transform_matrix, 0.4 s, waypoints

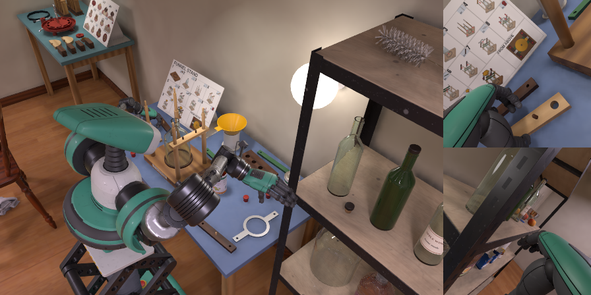R 418 -358 1122, 22 -43 -88, 40 -78 48, 96, tips 15 -12 123, 21 106 124, 4 106 125, -13 107 122, -28 104 102. L 492 627 769, 5 7 -100, -99 17 -4, 45, tips 15 -17 124, 24 -77 125, 6 -77 125, -10 -40 66, -21 -39 60. Base. Camera -221 -877 2045, 47 59 -66, 79 -62 1
right matrix: 0.888 0.403 0.222 0.418 0.460 -0.779 -0.427 -0.358 0.001 0.481 -0.877 1.122; gripper: 0.096; thumb: 0.015 -0.012 0.123; index: 0.021 0.106 0.124; middle: 0.004 0.106 0.125; ring: -0.013 0.107 0.122; little: -0.028 0.104 0.102
left matrix: -0.163 -0.986 0.048 0.492 -0.984 0.166 0.071 0.627 -0.078 -0.035 -0.996 0.769; gripper: 0.045; thumb: 0.015 -0.017 0.124; index: 0.024 -0.077 0.125; middle: 0.006 -0.077 0.125; ring: -0.010 -0.040 0.066; little: -0.021 -0.039 0.060
base: 0.000 0.000 0.000

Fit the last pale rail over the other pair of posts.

right matrix: 0.888 0.403 0.221 0.418 0.460 -0.779 -0.427 -0.358 0.000 0.481 -0.877 1.122
left matrix: -0.163 -0.985 0.055 0.494 -0.984 0.166 0.065 0.628 -0.074 -0.044 -0.996 0.736; gripper: 0.024; thumb: 0.015 -0.029 0.124; index: 0.024 -0.065 0.125; middle: 0.006 -0.066 0.125; little: -0.021 -0.039 0.059
